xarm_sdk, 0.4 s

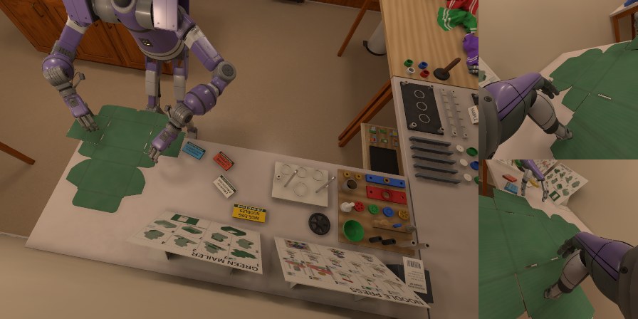R 477 -146 873, 7 11 -99, 78 62 12, 80, tips 15 -1 124, 21 94 125, 4 94 126, -12 95 122. L 575 212 872, 15 -20 -97, -86 46 -23, 80, tips 15 1 124, 21 -94 125, 4 -94 125, -12 -95 122. Base. Camera 987 593 1826, -42 -2 -91, -16 99 5
right.set_servo_cartesian([477.5, -145.8, 872.7, 172.9, -2.4, 128.8])
right.set_gripper_position(708)
right.move_thumb(15.2, -0.7, 124.4)
right.move_index(21.1, 94.2, 125.2)
right.move_middle(3.6, 94.3, 125.8)
right.move_ring(-12.4, 94.8, 121.6)
left.set_servo_cartesian([575.1, 212.0, 872.4, -166.8, -5.7, -119.6])
left.set_gripper_position(706)
left.move_thumb(15.4, 0.7, 124.4)
left.move_index(21.1, -93.9, 125.1)
left.move_middle(3.7, -94.1, 125.5)
left.move_ring(-12.4, -95.0, 121.6)
base.move(0.0, 0.0, 0.0)

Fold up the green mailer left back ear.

right.set_servo_cartesian([414.8, -78.1, 878.8, 160.3, -0.8, 155.4])
right.set_gripper_position(704)
right.move_thumb(15.2, -0.9, 124.4)
right.move_index(21.1, 93.9, 125.0)
right.move_middle(3.9, 94.2, 125.3)
left.set_servo_cartesian([602.5, 207.7, 880.0, -144.8, -4.7, -138.9])
left.set_gripper_position(704)
left.move_thumb(15.4, 0.9, 124.4)
left.move_index(21.1, -94.3, 125.9)
left.move_middle(3.7, -93.6, 125.4)
base.move(0.0, 0.2, 0.0)
